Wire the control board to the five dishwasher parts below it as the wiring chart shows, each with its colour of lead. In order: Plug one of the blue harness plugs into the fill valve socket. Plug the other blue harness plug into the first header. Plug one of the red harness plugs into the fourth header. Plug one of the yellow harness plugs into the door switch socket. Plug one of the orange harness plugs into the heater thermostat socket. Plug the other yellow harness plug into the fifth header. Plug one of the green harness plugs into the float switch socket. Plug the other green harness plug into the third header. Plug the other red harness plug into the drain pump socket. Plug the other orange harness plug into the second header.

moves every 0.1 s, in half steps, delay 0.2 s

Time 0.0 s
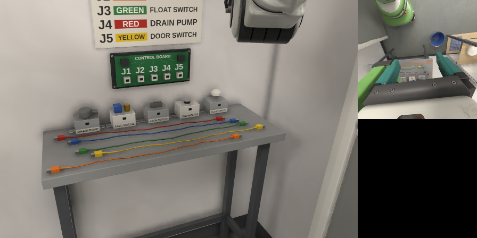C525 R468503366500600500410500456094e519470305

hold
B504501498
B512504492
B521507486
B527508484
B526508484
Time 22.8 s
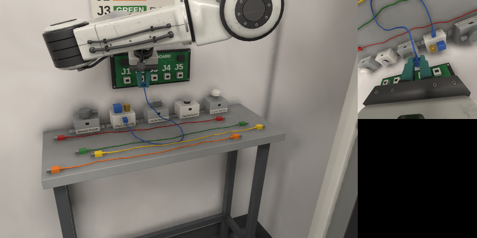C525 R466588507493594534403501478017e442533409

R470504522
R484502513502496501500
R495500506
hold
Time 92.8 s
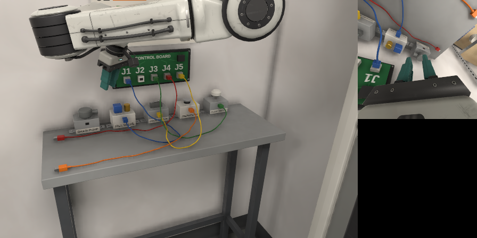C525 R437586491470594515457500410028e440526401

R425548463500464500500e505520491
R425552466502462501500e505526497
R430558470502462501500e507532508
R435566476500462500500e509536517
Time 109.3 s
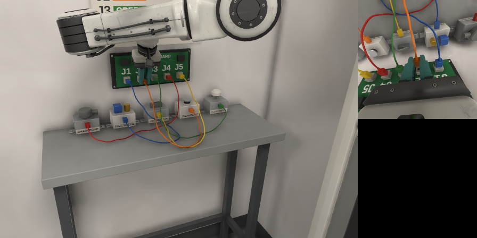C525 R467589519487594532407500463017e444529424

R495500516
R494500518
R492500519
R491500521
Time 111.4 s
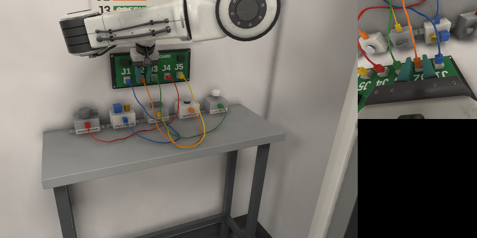C525 R466588523487594532407500463028e445529426

R471464436503500502506
R458472421504500501500
R449480413504500501500e486490392
R444486410504500501500
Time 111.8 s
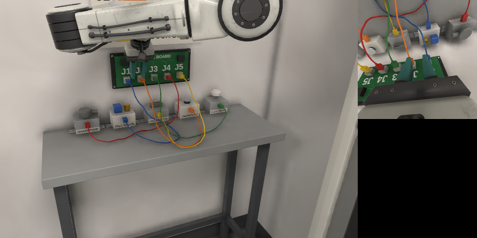C525 R461581512486593534407500463028e442525417

R441490410503500502500
R440494412506500502500
R439496413506500502500e517504391
R439496416e520496401
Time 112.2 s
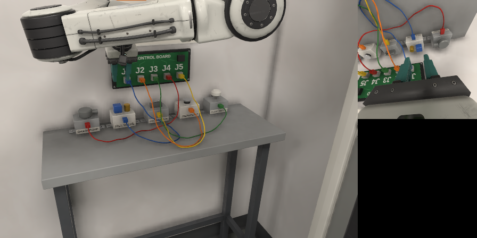C525 R448578493485592537407500463034e440525393

R446496424503500502500
R451498436
R463498453
R478500473
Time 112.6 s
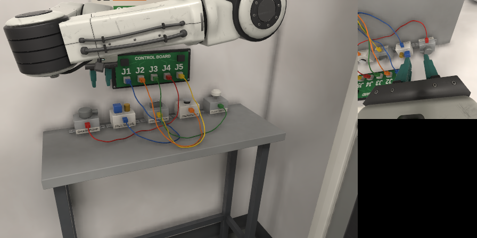C525 R436578476484590541407500463034e444525372

R491500485
R497500495
hold
hold
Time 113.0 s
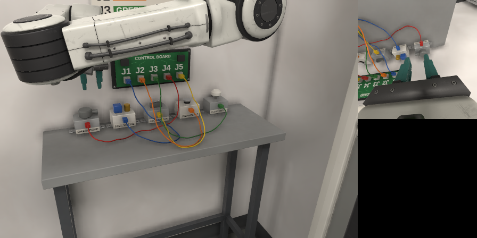C525 R432577471484590541407500463034e447526364

hold
hold
hold
hold
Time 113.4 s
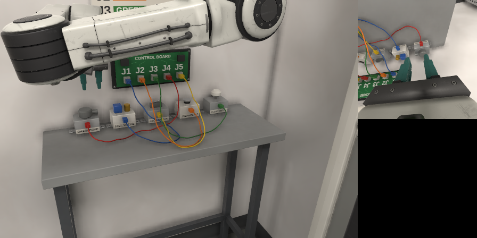C525 R431578471484590541407500463034e447526364

hold
hold
hold
hold
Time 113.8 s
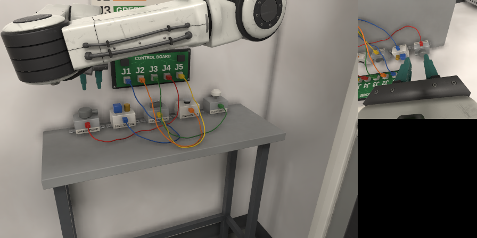C525 R431578471484590541407500463034e447526364

done
